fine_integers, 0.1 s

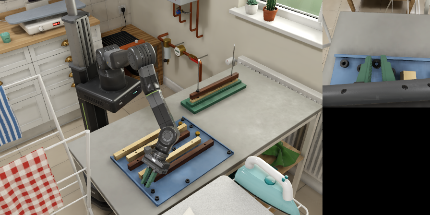R 632 -448 42, -10 -66 -75, -99 15 0, 17. Base. Camera 1261 -1156 1146, -48 64 -60, 82 57 -4
63155,-44763,4226,16360,-19123,6237,1656,0,0,0

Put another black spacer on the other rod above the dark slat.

63024,-42494,7779,16599,-18966,6316,0,-16,25,1
